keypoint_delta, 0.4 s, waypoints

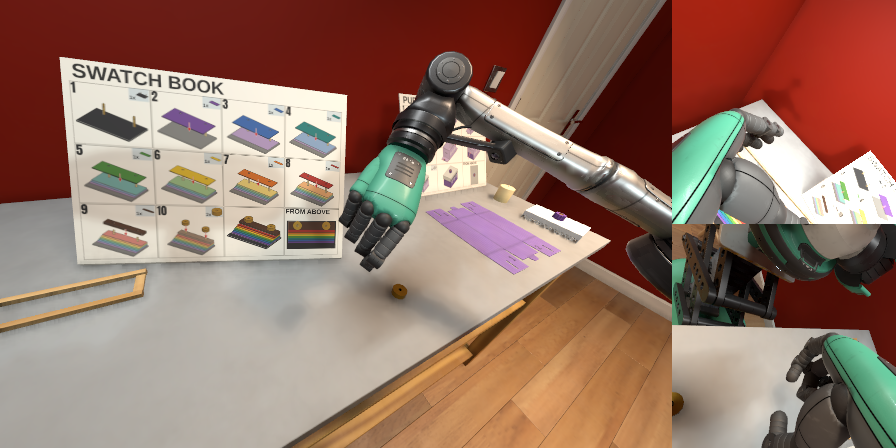R 71 203 231, -21 98 7, -31 0 -95, 19, tips 17 23 106, 17 71 108, 6 44 74, -9 40 66, -21 39 59. L -335 -81 -135, 20 36 91, 98 -10 -18, 96, tips 15 12 123, 21 -106 124, 4 -106 125, -13 -107 122, -28 -104 102. Base. Head -20 14. Camera 306, 7 57 82, 99 -13 0

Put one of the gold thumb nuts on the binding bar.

R546569524552506476549505487t500500500i500500499m500500500r500500500l500500500 L500500500 B500500500 E501500
